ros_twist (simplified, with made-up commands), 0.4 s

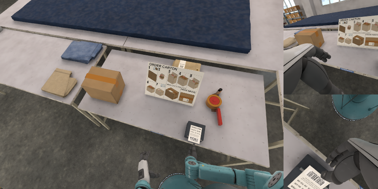R 268 -282 836, 46 -82 -34, -17 30 -94, 22, tips 15 28 124, 21 65 125, 4 65 125. L 358 -12 1047, -7 -50 -86, -97 25 -7, 96, tips 15 12 123, 22 -105 124, 4 -107 125. Base. Camera 307 -5 1850, 43 -25 -87, -65 -75 -11

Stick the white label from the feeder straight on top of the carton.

right_twist: {linear: {x: 0.004, y: -0.006, z: 0.001}, angular: {x: -0.01, y: 0.00, z: 0.00}}
right_gripper: {position: 0.022}
right_thumb: {thumb_x: 0.000, thumb_y: 0.000, thumb_z: 0.000}
right_index: {index_x: 0.000, index_y: 0.000, index_z: 0.000}
right_middle: {middle_x: 0.000, middle_y: 0.000, middle_z: 0.000}
left_twist: {linear: {x: 0.000, y: 0.000, z: 0.000}, angular: {x: 0.00, y: 0.00, z: 0.00}}
left_gripper: {position: 0.096}
left_thumb: {thumb_x: 0.000, thumb_y: 0.000, thumb_z: 0.000}
left_index: {index_x: 0.000, index_y: 0.000, index_z: 0.000}
left_middle: {middle_x: 0.000, middle_y: 0.000, middle_z: 0.000}
cmd_vel: {linear: {x: 0.000, y: 0.000}, angular: {z: 0.000}}
